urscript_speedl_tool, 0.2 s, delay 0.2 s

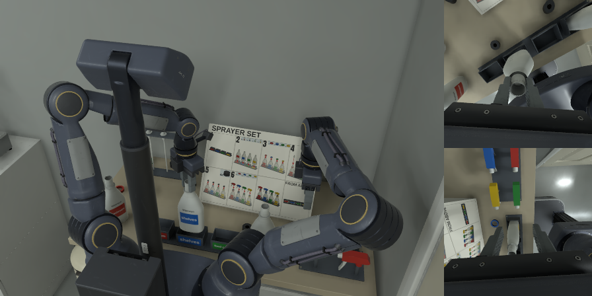R 236 754 843, 0 100 0, -20 0 -98, 52. L -108 796 950, 0 100 0, 64 0 -77, 25. Base. Camera 1891, 0 57 82, 100 1 0

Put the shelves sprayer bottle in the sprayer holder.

speedl(in_tool([0.000, 0.000, 0.000, 0.00, 0.00, 0.00]), a=5) # right
rq_move(134) # right
speedl(in_tool([0.004, -0.013, 0.050, 0.00, 0.00, 0.00]), a=5) # left
rq_move(254) # left
set_base([0.000, 0.000, 0.00])
